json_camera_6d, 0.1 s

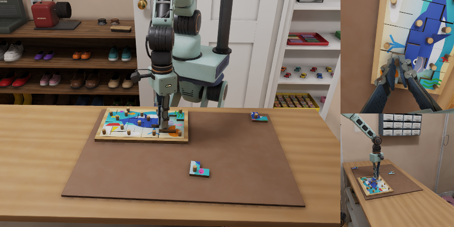R -24 24 1001, 0 85 53, -40 -49 78, 10. Base. Camera 618, 0 -84 -54
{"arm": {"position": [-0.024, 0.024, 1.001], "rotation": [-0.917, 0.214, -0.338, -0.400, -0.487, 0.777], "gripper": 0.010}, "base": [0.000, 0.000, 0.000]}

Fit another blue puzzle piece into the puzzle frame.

{"arm": {"position": [-0.023, 0.024, 1.001], "rotation": [-0.917, 0.214, -0.336, -0.399, -0.487, 0.777], "gripper": 0.000}, "base": [0.000, 0.000, 0.000]}
